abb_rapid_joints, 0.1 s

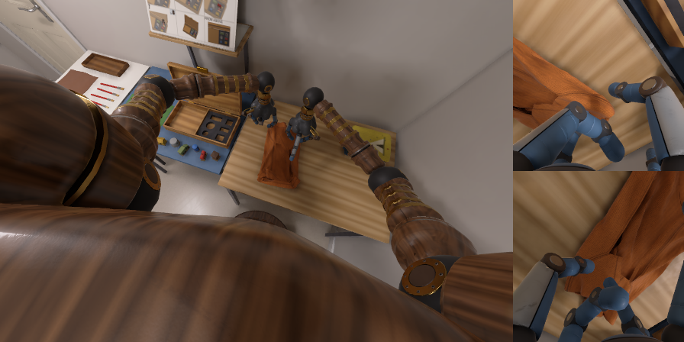R joints 26 45 -78 86 47 -98 -37, 646 -35 104, -7 0 -100, 0 100 0, 27, tips 0 -22 177, 140 0 161, 0 25 179, 26 0 113. L joints 41 65 -102 90 64 -79 -36, 681 176 109, 0 0 -100, -1 100 0, 50, tips 0 35 179, -26 0 114, 0 -35 179, -140 0 160. Torso joints 492. Base. Head 18 69. Camera 91 19 930, 34 11 -93, 31 -95 0
T_ROB_R: MoveAbsJ [26.1,45.0,-78.2,86.0,47.1,-97.9,-36.9], vmax, fine, tool0;
T_ROB_R: g_MoveTo 27.1;
T_ROB_R: Set_thumb [0.0,-22.0,176.8];
T_ROB_R: Set_index [140.2,0.0,160.8];
T_ROB_R: Set_middle [0.1,24.7,179.0];
T_ROB_R: Set_ring [25.8,0.0,113.3];
T_ROB_L: MoveAbsJ [41.3,65.0,-102.3,89.7,64.3,-78.7,-36.0], vmax, fine, tool0;
T_ROB_L: g_MoveTo 49.8;
T_ROB_L: Set_thumb [0.0,34.8,178.6];
T_ROB_L: Set_index [-26.2,0.0,113.9];
T_ROB_L: Set_middle [-0.2,-34.6,179.0];
T_ROB_L: Set_ring [-140.1,0.0,160.4];
Set_torso [492.3];
Set_base [0.0,0.0,0.0];
Set_head [18.3,68.6];

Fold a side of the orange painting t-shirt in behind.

T_ROB_R: MoveAbsJ [23.6,45.6,-77.2,83.6,47.4,-97.0,-36.8], vmax, fine, tool0;
T_ROB_R: g_MoveTo 26.9;
T_ROB_R: Set_thumb [0.0,-21.8,176.8];
T_ROB_R: Set_index [139.9,0.0,160.9];
T_ROB_R: Set_middle [0.1,24.6,179.0];
T_ROB_R: Set_ring [25.8,0.0,114.1];
T_ROB_L: MoveAbsJ [41.3,65.0,-102.3,89.6,64.4,-78.7,-36.0], vmax, fine, tool0;
T_ROB_L: g_MoveTo 50.0;
T_ROB_L: Set_thumb [0.0,35.2,178.5];
T_ROB_L: Set_index [-26.2,0.0,113.6];
T_ROB_L: Set_middle [-0.2,-34.0,178.8];
T_ROB_L: Set_ring [-140.3,0.0,160.3];
